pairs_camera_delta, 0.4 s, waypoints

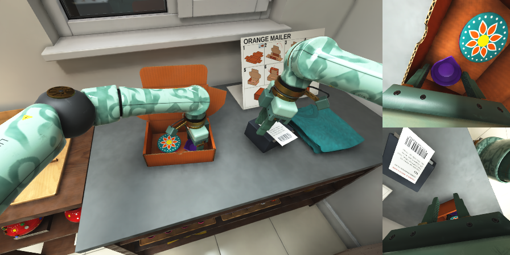R 207 -5 500, -17 64 75, -16 73 -66, 35. L 12 64 617, 0 67 74, -38 -68 63, 77. Base. Head 2 48. Camera 1289, 0 -67 -74

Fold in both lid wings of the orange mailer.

R: position x=+0 y=+0 z=+0 | L: position x=+0 y=-17 z=-18 rotation rx=+0.1 ry=+0.0 rz=+0.0 grip=+5
